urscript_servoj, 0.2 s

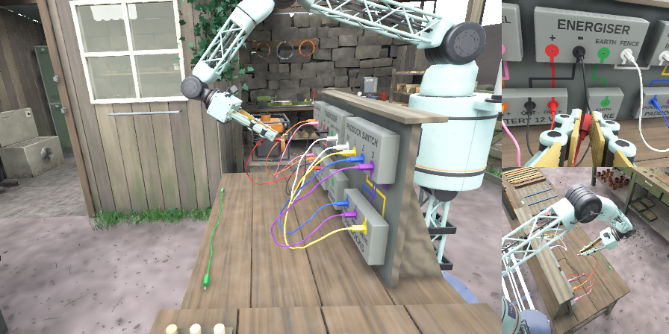R joints -1 67 72 14 99 10, 706 89 271, -83 24 -50, 27 96 2, 14. Torso joints 331. Camera 757 1141 494, 2 -95 -32, -100 -1 -4
servoj([-0.0089, 1.1719, 1.2613, 0.2517, 1.7288, 0.1684])
rq_move(235)
set_torso([0.331])

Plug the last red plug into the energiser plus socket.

servoj([-0.0659, 1.1052, 1.3994, 0.0786, 1.6879, 0.0557])
rq_move(255)
